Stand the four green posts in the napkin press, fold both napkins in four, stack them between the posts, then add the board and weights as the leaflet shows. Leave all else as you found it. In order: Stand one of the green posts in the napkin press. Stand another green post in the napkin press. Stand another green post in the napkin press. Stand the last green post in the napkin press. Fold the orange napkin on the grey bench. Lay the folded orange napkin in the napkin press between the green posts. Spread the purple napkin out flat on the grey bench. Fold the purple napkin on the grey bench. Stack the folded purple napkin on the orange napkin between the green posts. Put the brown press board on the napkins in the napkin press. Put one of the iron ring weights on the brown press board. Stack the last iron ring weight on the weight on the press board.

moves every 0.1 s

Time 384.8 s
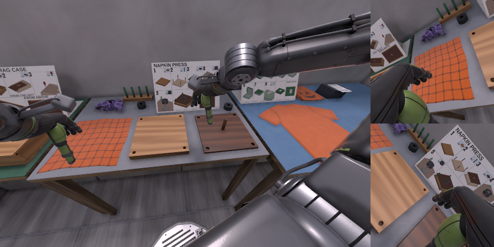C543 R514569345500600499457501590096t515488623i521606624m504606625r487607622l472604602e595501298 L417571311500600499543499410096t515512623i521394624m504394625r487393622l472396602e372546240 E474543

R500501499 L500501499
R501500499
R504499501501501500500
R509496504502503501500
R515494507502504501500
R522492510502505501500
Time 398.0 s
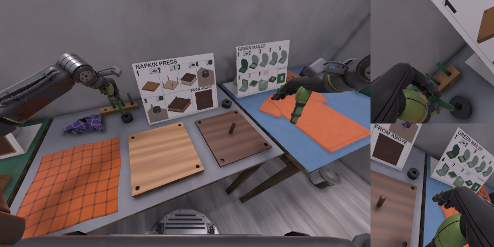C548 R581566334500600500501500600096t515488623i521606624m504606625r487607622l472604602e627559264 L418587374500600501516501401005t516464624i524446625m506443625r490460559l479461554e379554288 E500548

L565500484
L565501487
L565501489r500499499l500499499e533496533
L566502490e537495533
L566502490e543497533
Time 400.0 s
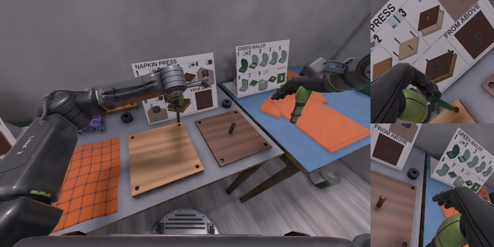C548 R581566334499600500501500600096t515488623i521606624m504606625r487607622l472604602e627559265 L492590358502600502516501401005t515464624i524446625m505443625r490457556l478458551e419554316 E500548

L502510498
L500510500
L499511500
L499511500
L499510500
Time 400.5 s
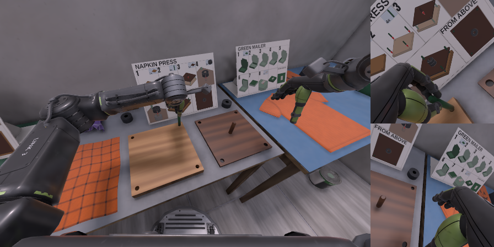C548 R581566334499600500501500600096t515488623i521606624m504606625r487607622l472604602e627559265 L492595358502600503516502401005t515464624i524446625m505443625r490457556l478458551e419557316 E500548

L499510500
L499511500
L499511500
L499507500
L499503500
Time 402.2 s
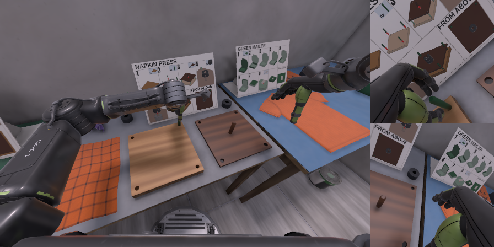C548 R581566334499600500501500600096t515488623i521606624m504606625r487607622l472604602e627559265 L492599358502600503516502401030t515476624i524431625m506431625r490460564l479461557e419560316 E500548

L499495500
L499483500r500500502
L491477501
L476480504e482484495
L459486509
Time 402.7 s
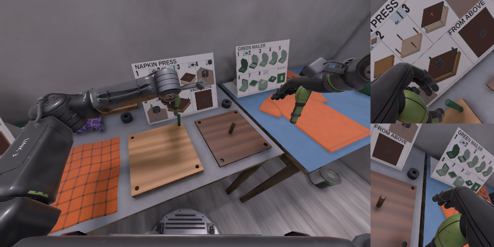C548 R581566334499600500501500600096t515488623i521606624m504606625r487607622l472604602e626559265 L485590359502600503516502401030t515476624i524431625m506431625r490460566l479461559e415555315 E500548

L445491512499500500500
L438494513
L436495513
L436495514500500501500e463494474
L436496514
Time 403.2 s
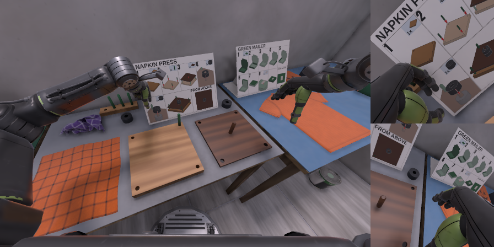C548 R581566334499600500501500600096t515488623i521606624m504606625r487607622l472604602e627559265 L456586366502600502516501401030t515476624i524431625m506431625r490460566l479461559e393554302 E500548

L437496516
L438498518499500500500
L439500521
L441503525500500501500e490496489
L443506528
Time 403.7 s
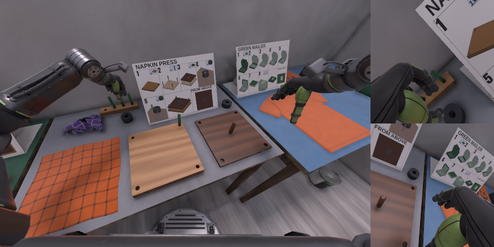C548 R581566334499600500501500600096t515488623i521606624m504606625r487607622l472604602e627560264 L421586378501600500516500401030t515476624i524431625m506431625r490460566l479461559e382554292 E500548

L443507531500500501500
L446508531
L451508529
L460507523
L474505516
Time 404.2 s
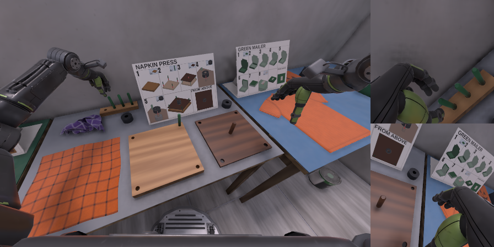C548 R581566334500600500501500600096t515488623i521606624m504606625r487607622l472604602e627559264 L396589393501600500516500401030t515476624i524431625m506431625r490460566l479461559e385554294 E500548

L486503509
L495502504
hold
hold
L503508498
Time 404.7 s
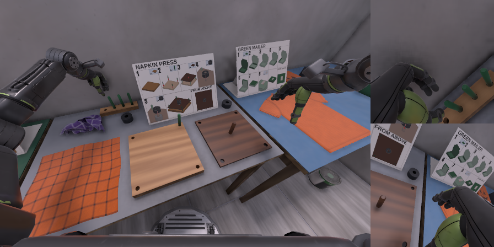C548 R581566334499600500501500600096t515488623i521606624m504606625r487607622l472604602e627559264 L394589394500600500516500401030t515476624i524431625m506431625r490460566l479461559e386554296 E500548

L506516497
L504520498
L501521499t500495500i500505500m500505500
L500519500
L500516500i500506500m500505500e500502501
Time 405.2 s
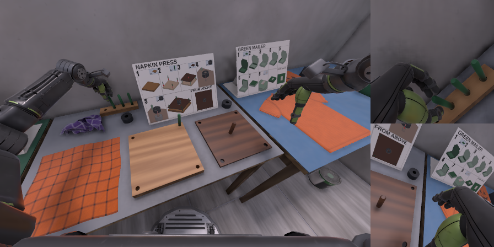C548 R581566334499600500501500600096t515488623i521606624m504606625r487607622l472604602e627559264 L396598393500600500516500401023t515473624i524434626m506434625r490460566l479461559e385558294 E500548

L500509500t500496500i500506500m500505500e499498499
Lt500496500i500506500m500505500
Li500506500m500505500
Lt499496500i500505500m500505500
Lt499496500m500504500
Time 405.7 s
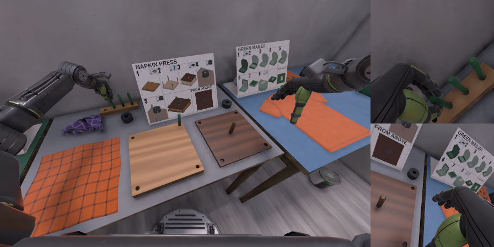C548 R581566334499600500501500600096t515488623i521606624m504606625r487607622l472604602e627559264 L396600393500600500516500401009t515467624i524443626m506442626r490460566l479461559e385558294 E500548

L499499500t500496500
L499489500t500497499i499502499m500502499
L500478499t501492497i499505498m500504497r500500498l500499499
L507476490t501487495i498507497m499507496r500500497l500500497
L516482478t501489496i499506498m499506497l501500497
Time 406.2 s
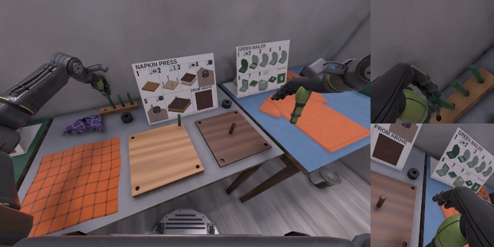C548 R581566334499600500501500600096t515488623i521606624m504606625r487607622l472604602e627559264 L398591390500600501516501401005t515465624i524445625m506443625r490460564l479461557e384555293 E500548

L526490463t501491497i499505498m500505498r500500497l501500497
L535496452499500500500t501491497m500506498r500500497l501499497
L540500447t501489496i498506498m500506497
L541500446t501488496m499507497r500500497l500500498e487495480
L541500446l500500498
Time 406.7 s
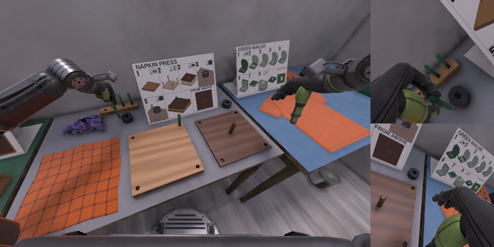C548 R581566334499600500501500600096t515488623i521606624m504606625r487607622l472604602e627559264 L418588364499600501516501401005t515465623i524445625m506444625r490460560l479460554e375554281 E500548

L540500447r500499497
L538500450l500499498
L534500456
L524501468r500499498l500499499
L515501480
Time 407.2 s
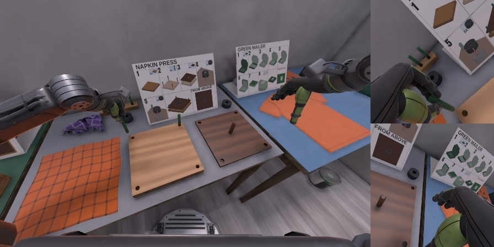C548 R581566334499600500501500600096t515488623i521606624m504606625r487607622l472604602e627559264 L435587342500600501516501401005t515465623i523445625m505444625r490458557l479459551e373554278 E500548

L507501491
Lt500493498i499504498m500504498r499499499l500499500
hold
Li499504499
L499502501r500499500
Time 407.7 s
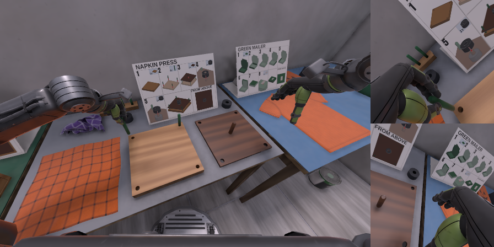C548 R581566334500600500501500600096t515488623i521606624m504606625r487607622l472604602e627559264 L436587340500600500516500401006t515465624i524445625m506444625r490457556l478458551e373554278 E500548

hold
hold
L499502501
hold
L499502501
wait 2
L499503501
L500504500501500499500
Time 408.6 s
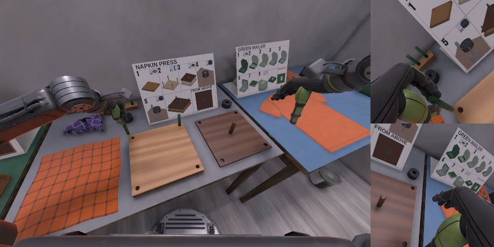C548 R581566334499600500501500600096t515488623i521606624m504606625r487607622l472604602e627559264 L436587340500600500516500401006t515465624i523445625m506444625r490457556l478458551e373554279 E500548

L501506499
L501506499501500499500
L501506499502500499500
L501506499
L501506499501500499500t499492498
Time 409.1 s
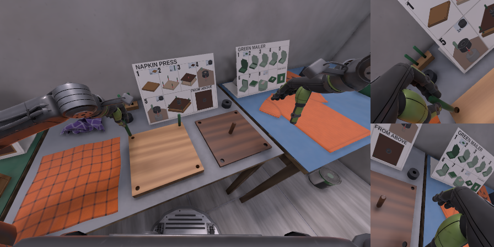C548 R581566334499600500501500600096t515488623i521606624m504606625r487607622l472604602e627559264 L437590340502600503516502401006t515465624i523445625m506444625r490457556l478458551e373555277 E500548

L500506500501500498500
L500506500
L501506499502500499500
L501506499
L500505500
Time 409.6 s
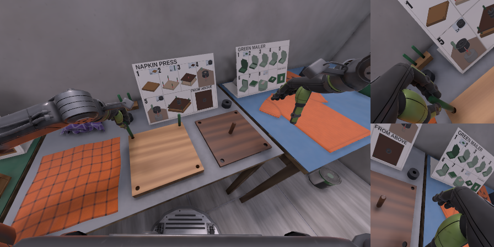C548 R581566334499600500501500600096t515488623i521606624m504606625r487607622l472604602e627559264 L438592339504600505516505401006t514465624i523446625m506443625r490457556l478458551e372556276 E500548

L499505501
L499505501
L499505501
L499505501
hold
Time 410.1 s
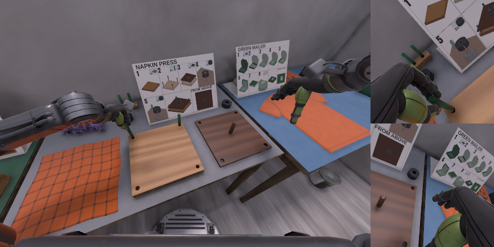C548 R581566334499600500501500600096t515488623i521606624m504606625r487607622l472604602e627559264 L438594339504600505516504401006t514465624i523446625m506443625r490457556l478458551e372557276 E500548

L499504501
L499504501
L499504500
L499504500
L499506501
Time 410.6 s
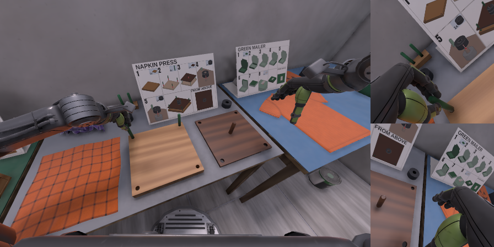C548 R581566334499600500501500600096t515488623i521606624m504606625r487607622l472604602e627559264 L438595339504600505516504401006t514465624i523446625m506443625r490457556l478458551e372557276 E500548

L499507501
L499506501
L499506501
L499507501
L499507500
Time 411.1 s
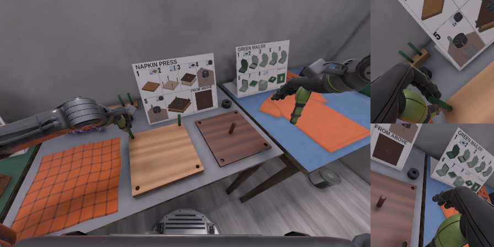C548 R581566334499600500501500600096t515488623i521606624m504606625r487607622l472604602e627559264 L438598339504600505516504401006t514465624i523446625m506443625r490457556l478458551e372558276 E500548

L499507500
L499505501e499497500
L499504501
hold
hold
hold
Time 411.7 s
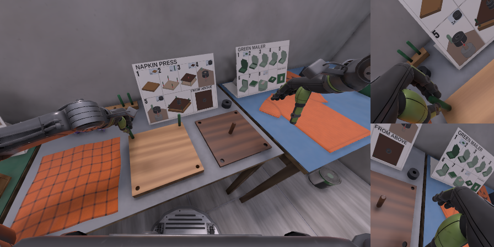C548 R581566334499600500501500600096t515488623i521606624m504606625r487607622l472604602e627559264 L438599339504600505516505401006t514465624i523446625m506443625r490457556l478458551e372558275 E500548

Lt500496499i500502499m500502499
L499501501t500499500i500501500m500501500
Lt500502500i500498500m500498500
Lt500504500i500496500m500496500
Lt500511500i501486500m500489500r500501502l500501501
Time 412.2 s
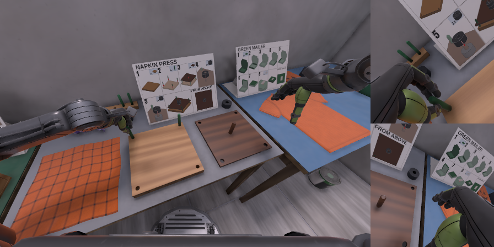C548 R581566334499600500501500600096t515488623i521606624m504606625r487607622l472604602e627559264 L438599339504600505516504401012t514468624i524443625m506440625r490457556l478458551e372558275 E500548

L499501500t501511500i500485500m500488500r500500504l500500503
Lt501506500i500489500m501492500r500501504l500501504
Li499496500r500503504
Lr500503504l501502505
L499502501r500501504l501502503
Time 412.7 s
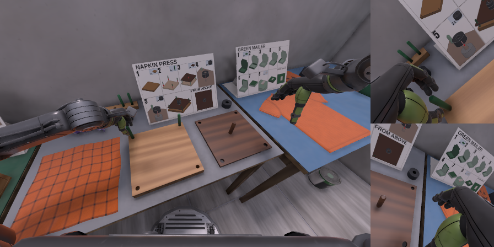C548 R581566334499600500501500600096t515488623i521606624m504606625r487607622l472604602e627559264 L438599339504600505516505401031t515476624i523430626m506430625r490460562l478460556e372558275 E500548

L499495501i500501500r500499503l501501503
L499483501r500500502
L495477509r500500502l500500502
L487479523499500500500l500500501
L478483539
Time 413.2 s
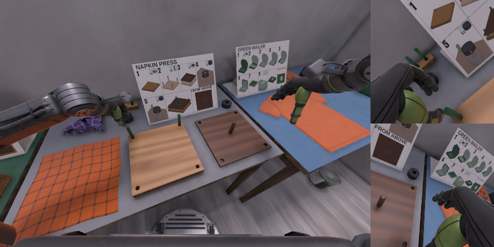C548 R581566334499600500501500600096t515488623i521606624m504606625r487607622l472604602e627559264 L435589346503600504516504401030t515476624i523431626m507430625r490460566l478461560e372555277 E500548

L471487551499500501500
L467491557499500501500
L467496559499500501500e513495522
L467500559499500501500
L467504559499500501500
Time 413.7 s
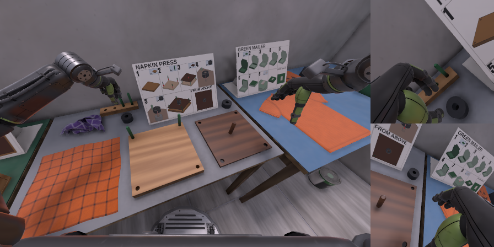C548 R581566334500600500501500600096t515488623i521606624m504606625r487607622l472604602e627559264 L418586376502600501516501401030t515476624i523431626m507430625r490460566l478461560e378554286 E500548

L467508557
L469509553500499502500
L475508543
L484507529
L490505516501500501500
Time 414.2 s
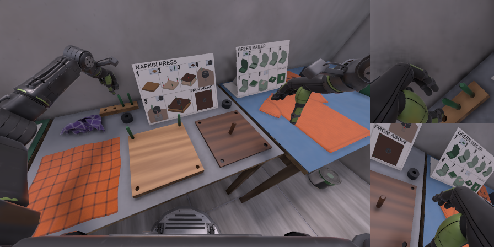C548 R581567334500600500501500600096t515488623i521606624m504606625r487607622l472604602e627559264 L406589398500600500517499401030t515476624i523431626m507430625r490460566l478461560e390554300 E500548

hold
hold
L499502500500500500500
L499502500
hold
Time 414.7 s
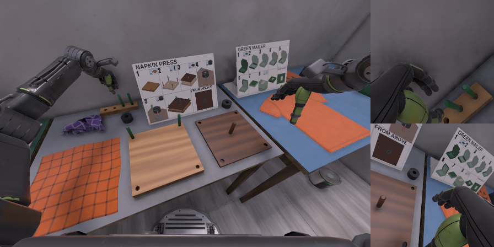C548 R581566334499600500501500600096t515488623i521606624m504606625r487607622l472604602e627559264 L405589399500600500516500401030t515476624i523431626m507430625r490460566l478461560e392554301 E500548

L502505499
L505511498
L505517498
L503520499e498504497
L501520499t500496500i500505500m500505500
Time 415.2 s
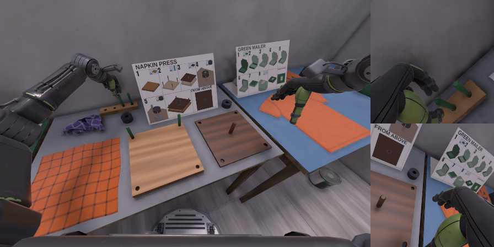C548 R581566334499600500501500600096t515488623i521606624m504606625r487607622l472604602e627559264 L408596398500600500516500401030t515476624i523431626m507430625r490460566l478461560e391556300 E500548

L500517499
L499513500t500496500i500506500m500505500
Lt500496500i500506500m500505500
Li500506500m500505500
Lt500496500i500506500m500505500
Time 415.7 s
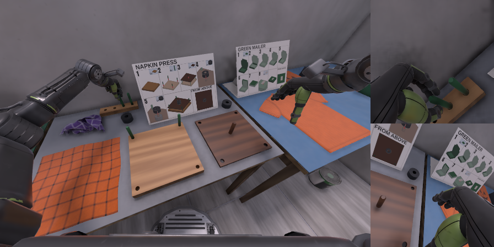C548 R581566334499600500501500600096t515488623i521606624m504606625r487607622l472604602e627559264 L408600398500600500517500401015t515470624i523440626m506439625r490460566l478461560e391558300 E500548

Lt500496500i500505500m500505500
Lt500496500m500505500
L499494500t500496500m500503500
L499483500t500499499i500502499m500501499
L504477495t501493498i499505498m500503498r500500499l500500499
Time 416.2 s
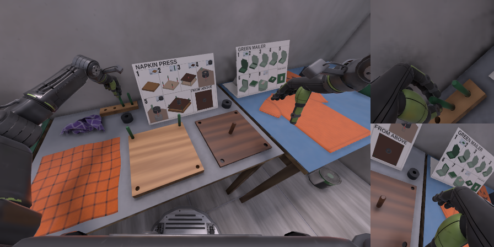C548 R581566334499600500501500600096t515488623i521606624m504606625r487607622l472604602e627559264 L408595398500600500517500401008t515467624i524445625m507443625r490460566l478461560e391557300 E500548

L513479487500501500500t501488496i499507498m499506497r500500497l501500497
L525486476i499505498
L538494465500502500500t501491497m499505498r500500497
L547499457499503500500t501490497r500500497l501499497e488498488
L549501455499503500500t501489497i499505499m500506498e492496492
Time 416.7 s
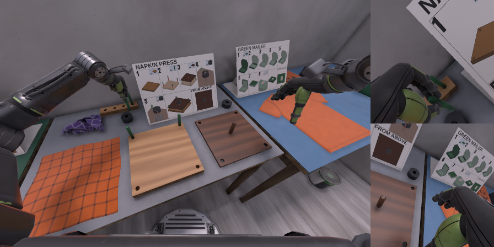C548 R581566334499600500501500600096t515488623i521606624m504606625r487607622l472604602e627559264 L426589381499600500513500401005t515465624i524446625m506443625r490460562l479460555e385555295 E500548

L550501455t501488496i499506498m500507497r500500497
L550501456499502499500r500500497l500500498
L549501456499503499500i498507497m500508496l500500498
L549501456499503500500i498506498r500499497l500500498
L550502455499503500500
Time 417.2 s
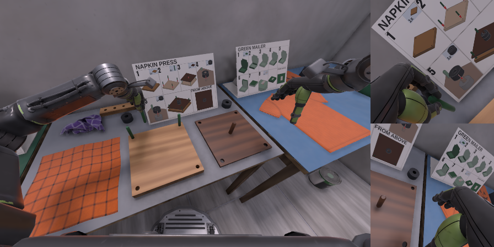C548 R581566334499600500501500600096t515488623i521606624m504606625r487607622l472604602e627559264 L450589359500600501509501400004t515465624i524447625m506443625r490460558l479460553e386555296 E500548

L550501455e520497520
L550501456499502500500r499499499l500499499e526495524
L550501456499503500500e534495527
L550500456499503499500e540486528
L550500456499503499500r500498499l500499499e546470527
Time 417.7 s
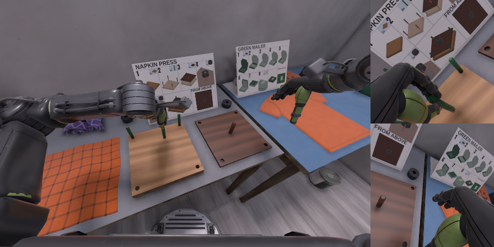C548 R581566334500600500501500600096t515488623i521606624m504606625r487607622l472604602e627559264 L477588335500600501505501400004t515465624i524447625m506443625r490458556l478459551e401553308 E500548

Re500499499 L549500456499503500500e553454523
L549500456499503500500e559445518
L546502457499502500500e563446510
L544499460e563456505
L534501468499501500500e553477502
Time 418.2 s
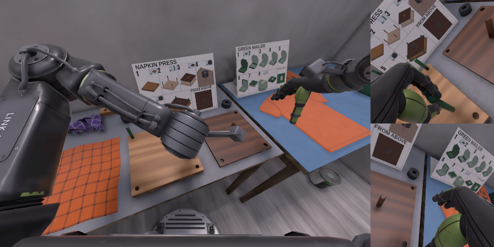C548 R581566334499600500501500600096t515488623i521606624m504606625r487607622l472604602e627559265 L504587310499600500500500400004t515465624i524447625m506443625r490457556l478458551e431528316 E500548

L523500479499502499500t500488497e536486498
L512500489e519489497
Lt499490497i499505498m500507497
L500501499t499492498i499503499m500506498
hold
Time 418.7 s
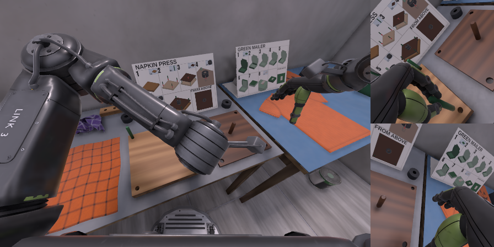C548 R580566334500600500501500600096t515488623i521606624m504606625r487607622l472604602e627559265 L509587306500600500499500400005t515465624i524447625m506443625r490457556l478458551e441524315 E500548

Lt500492497
hold
hold
hold
L499500501
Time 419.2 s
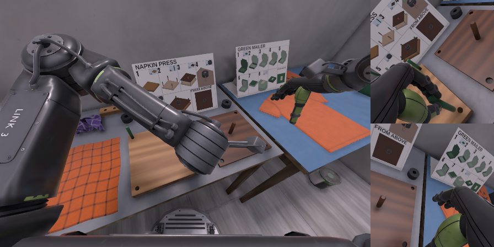C548 R581566334499600500501500600096t515488623i521606624m504606625r487607622l472604602e627559265 L509587306500600500499500400005t515465624i524447625m506443626r490457556l478458551e441524315 E500548

hold
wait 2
L499502500
L499504499501500500500
L500506499
L500506499502500500500
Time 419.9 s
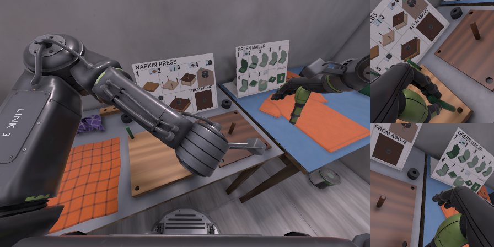C548 R581566334499600500501500600096t515488623i521606624m504606625r487607622l472604602e627559265 L509588305500600501499501400005t515465624i524447625m506443626r490457556l478458551e442524315 E500548

L501506499
L501506498501500499500
L500506499501500499500m499507497
L500506499
L500506499501500500500
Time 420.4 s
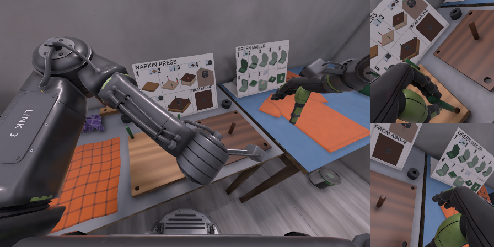C548 R581566334500600500501500600096t515488623i521606624m504606625r487607622l472604602e627559265 L510590305501600503499503400005t515465624i523447625m506443626r490457556l478458551e444526316 E500548

L501505499502500500500
L500505499
L499505500
L499505501
L499505500
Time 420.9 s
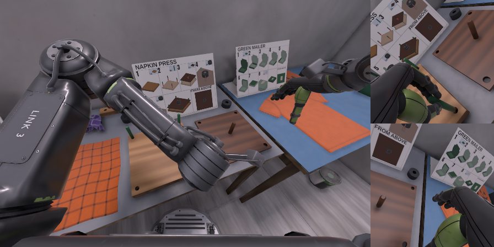C548 R581566334499600500501500600096t515488623i521606624m504606625r487607622l472604602e627559265 L510593304501600505499505400005t515465624i523447625m505444626r490457556l478458551e446527316 E500548

L499504500
L499504500
hold
L499503501
L499504501
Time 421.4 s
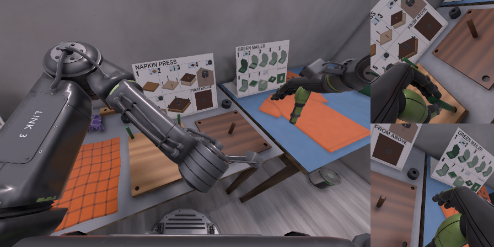C548 R581566334499600500501500600096t515488623i521606624m504606625r487607622l472604602e627559265 L510594304501600505499505400005t515465624i523447625m505444626r490457556l478458551e446527316 E500548

hold
L499504500
L499505500
L499506500m500507496
L499507500
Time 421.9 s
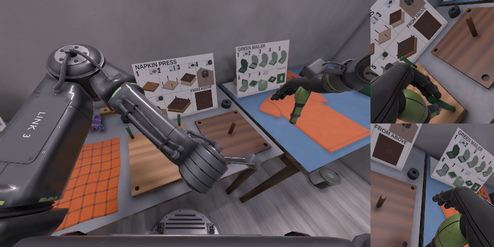C548 R581566334499600500501500600096t515488623i521606624m504606625r487607622l472604602e627559265 L510596304501600505499505400005t515465624i523447625m505444626r490457556l478458551e447529317 E500548

L499507500
L499506501
L499506501
L499506500
L499505500
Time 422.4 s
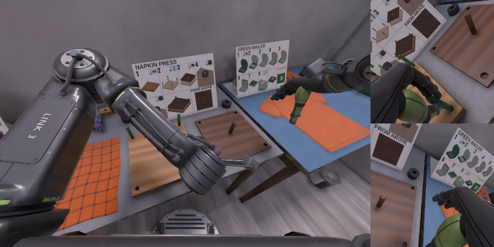C548 R581566334499600500501500600096t515488623i521606624m504606625r487607622l472604602e627559265 L510599304501600505499505400005t515465624i523447625m506444625r490457556l478458551e448530317 E500548

hold
hold
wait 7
L498502500500500499500
hold
hold
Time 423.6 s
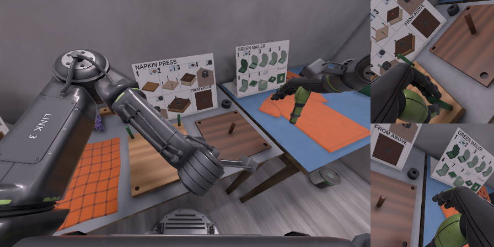C548 R581566334499600500501500600096t515488623i521606624m504606625r487607622l472604602e627559265 L510599304502600505499505400005t515465624i523447625m506444625r490457556l478458551e447531317 E500548

Lt500490497i499504498
Lt500492498i499503499
Lt500493498m500505497
Lt500498499i500501500m500502499
Lt500501500i500499500m500499500
Lt500503500i500497500m500497500
Lt500505500i500495500m500495500
Lt500512500i500484500m500487500r500502504l500502504
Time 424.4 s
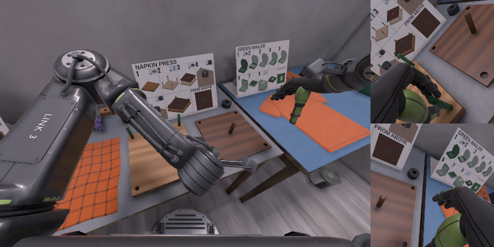C548 R581566334499600500501500600096t515488623i521606624m504606625r487607622l472604602e627559265 L510599304502600505499505400011t515468624i523444625m506441625r490457556l478458551e447531317 E500548

Lt500509500l500501503
Lt500504500i500490500m501493500r500502507l501502506
Lr500500504l501501503
Lr500500504l500500502
L499499500r500500502l500500502
